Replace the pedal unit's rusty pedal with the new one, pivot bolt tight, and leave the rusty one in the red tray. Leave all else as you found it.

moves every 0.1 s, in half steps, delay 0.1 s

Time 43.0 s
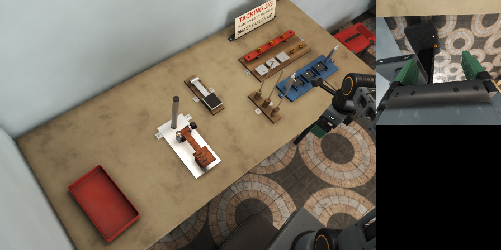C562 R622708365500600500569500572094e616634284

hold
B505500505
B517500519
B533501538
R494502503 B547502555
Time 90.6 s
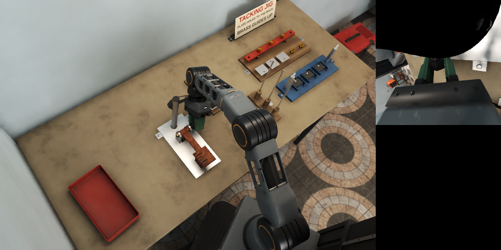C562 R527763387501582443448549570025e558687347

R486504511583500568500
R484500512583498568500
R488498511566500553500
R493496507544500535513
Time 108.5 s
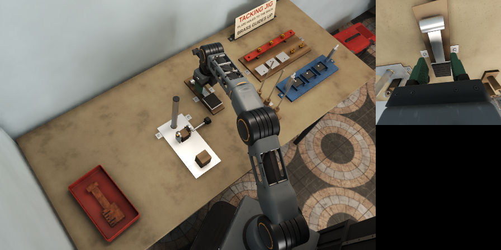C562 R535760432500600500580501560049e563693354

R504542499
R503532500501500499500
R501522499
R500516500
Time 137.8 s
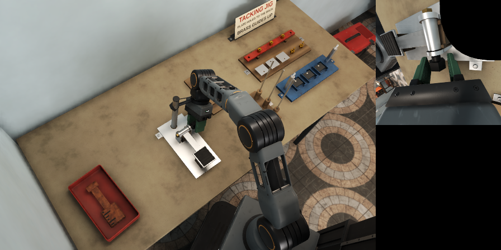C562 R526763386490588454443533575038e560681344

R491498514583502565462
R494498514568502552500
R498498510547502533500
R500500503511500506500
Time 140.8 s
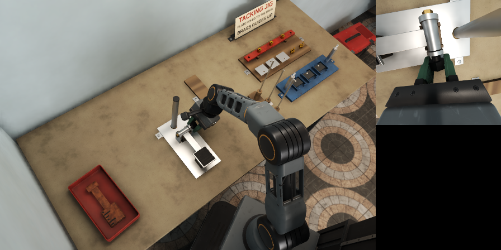C562 R525763388469593483440495580025e568667330

R512496489419500434513
R510494490434498444500
R509496495457498463500
R503500497490500490500
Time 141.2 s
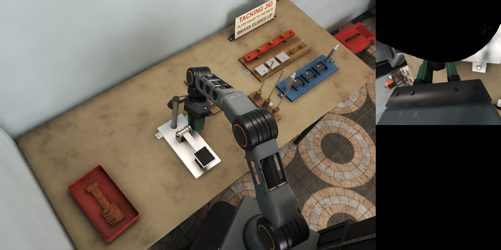C562 R527762386504577436450557565034e558686347

R497504503521500516500
R494502505554500543500
R491504511575502559500
R490500512584502566500
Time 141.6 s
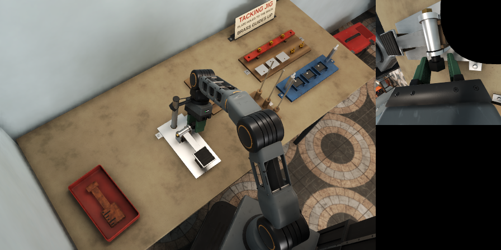C562 R526763386490588454443533575038e560681344

R490498515583502565462
R493498513568502552500
R498498510547502533500
R500500503511500506500
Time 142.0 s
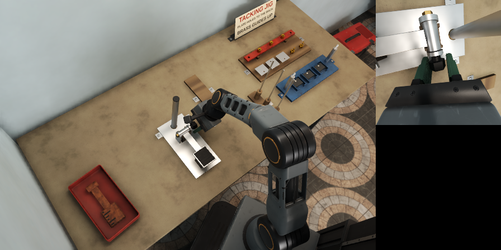C562 R524763389454589503443468576029e570665327

R503502497478500482500
R506502492445500459500
R509502489425500441500
R510500488416500431500
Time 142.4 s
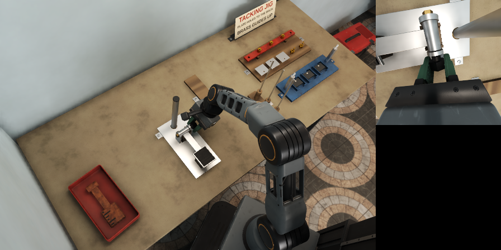C562 R525763388468593483440494580025e569667330

R512496489417500432513
R510496490434498444500
R507496493456498462500
R504500499490500490500
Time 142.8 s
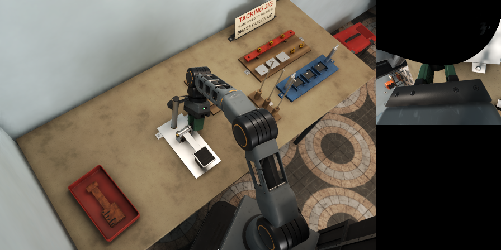C562 R526762386504577436450557565026e558686347

R500504503524500516500
R496504507555500541500
R491504511575500559500
R490500512584500566500
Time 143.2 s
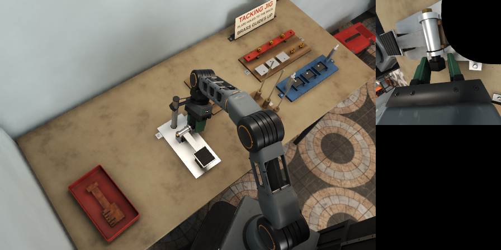C562 R525763387485591461441524577038e563676339

R490498512583502565462
R493498513568502552500
R498498510546502534500
R501500504511502506500
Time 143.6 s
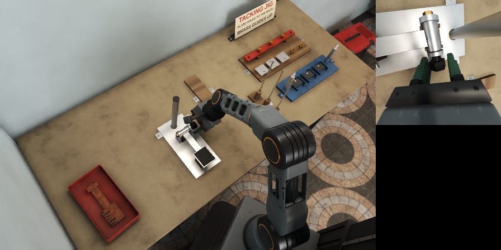C562 R524763389454589503443468576035e570665327

R503502497478500482500
R503504492445498459500
R507504487425498441500
R509500486416498431500
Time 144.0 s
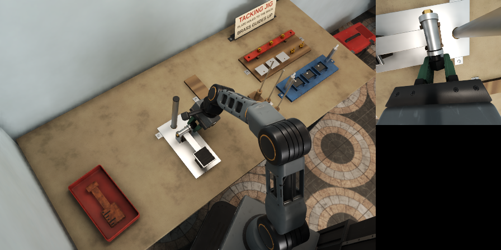C562 R525763388468593483440494580025e569667330

R510498488417498432513
R509496489434498444500
R507496493456498462500
R503500497490498490500
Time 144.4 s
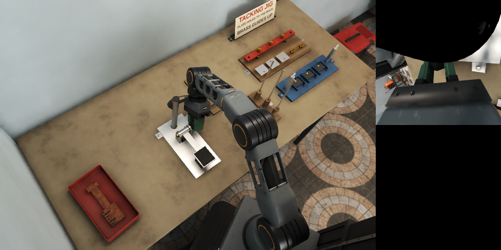C562 R526762386504577436450557566025e558686347

R500504500522500515500
R494504505555500541500
R491504511575500559500
R491500514584500566500
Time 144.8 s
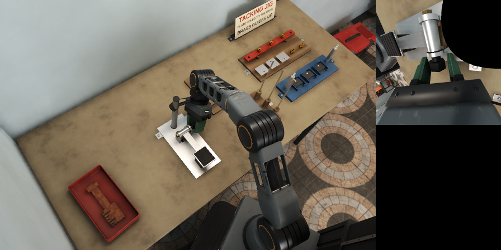C562 R526763386490588454443533575038e560681344

R491498514583502565462
R493498513568502552500
R498498510546502534500
R501502504511502506500
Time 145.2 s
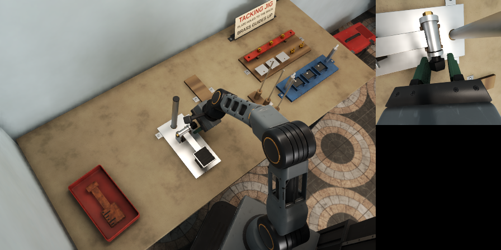C562 R524763388454588503443468576038e570665327

R503502497478500482500
R503504492445498459500
R509502489425498441500
R513502488416498431500
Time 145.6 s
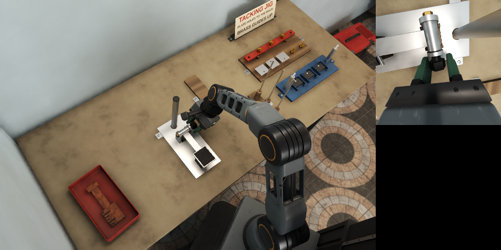C562 R525763388468593483440494580030e568667330

R512498489417498432509
R510496490434500444500
R507496493457500463500
R504500499490500493500
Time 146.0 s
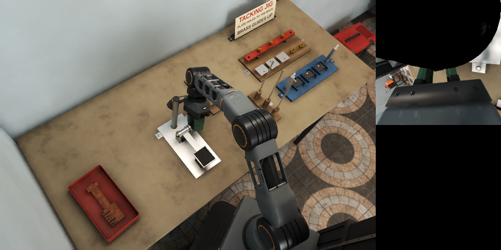C562 R526762386505577436451557566030e558686347

R499504501522500518500
R494504505554500543500
R490504510575500559500
R488500514584500566500
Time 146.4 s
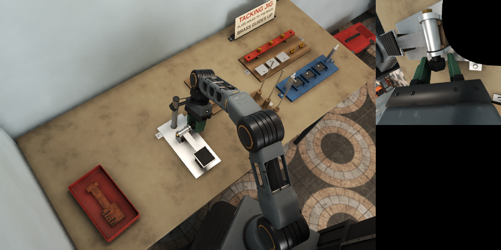C562 R526763386490588454443533575038e560681344

R488498514584502566462
R494498511568502552500
R500498508544502532500
R500500506510502507500
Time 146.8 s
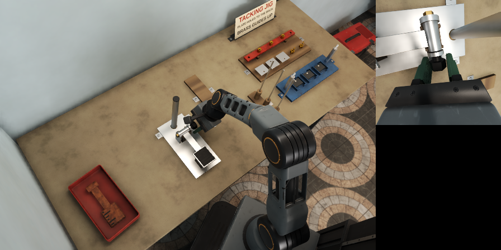C562 R524763388454589503443468576030e570665327

R501502499478500482500
R504504493446498457500
R509502489425500441500
R510500488414500432500
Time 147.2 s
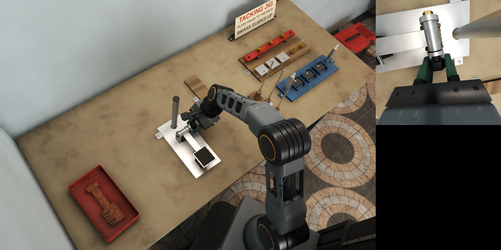C562 R525763387473593476440503580028e566670334

R512498489417500432510
R510496490434498444500
R507498493456498462500
R504500499490500490500
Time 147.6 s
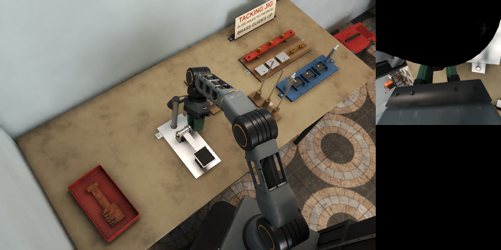C562 R526762386504577436450557565028e558686347

R501504501522500515500
R496504507554500540500
R491504511576500558500
R488500514584502566500
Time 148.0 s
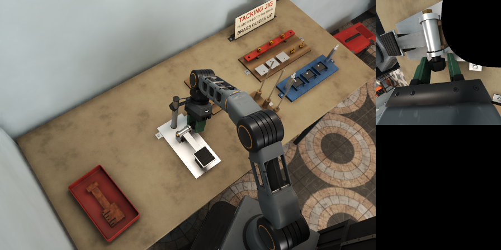C562 R526763386491588454443533575038e560681344

R490498512584502566462
R494498511568502552500
R500498508548502534500
R498500507525502518500
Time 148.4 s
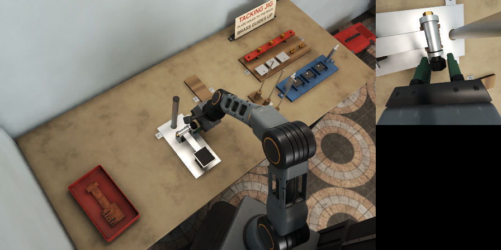C562 R524763388454589503443467576033e570665327

hold
hold
hold
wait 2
R500502500488500490500
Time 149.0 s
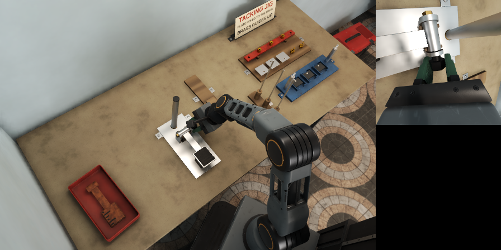C562 R524763389449586510445459573028e572663325

R503504497472500479500
R503504494456498468500
R506504492447498459510
R507504493452500460500
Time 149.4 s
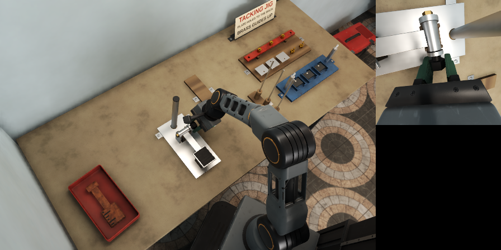C562 R524763388464593490441485579028e568668331

R507502496464500471500
R503502500492500491500
R497502503518500513500
R494498503541500532500
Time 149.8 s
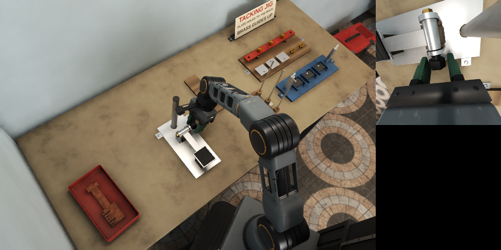C562 R525763388477593472440509580038e565672335

R493498507551500543462
R495496510548500537500
R498498507535502525500
R501500501506500503500
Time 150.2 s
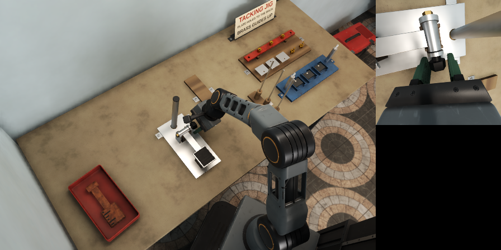C562 R524763388455589501443470576038e570665327

R502502496475498482500
R503502492445498459500
R507502487425500441500
R510498488416500431500
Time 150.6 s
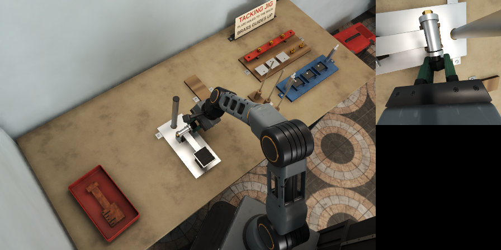C562 R524763388463592489440485579025e568667330

R510496488417500432513
R509494489434498444500
R507496493457498463500
R503500497492500488500
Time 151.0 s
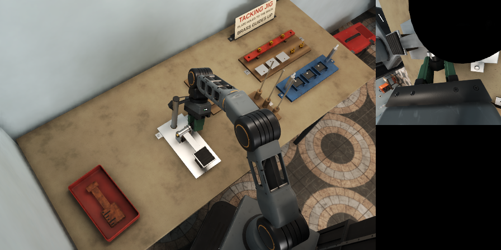C562 R526763386501579439449553567025e558686347

R497504503522500515500
R494502505554500543500
R491502511575500559500
R491500514584502566500
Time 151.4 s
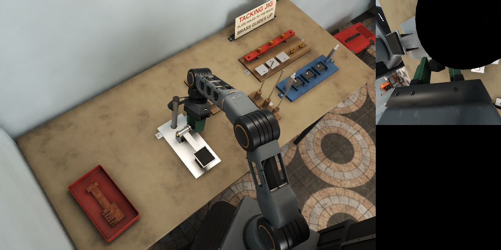C562 R526763386495585448445541572038e560681344

R490498515583502565462
R494498511568502552500
R498498510547502533500
R501500504511500506500
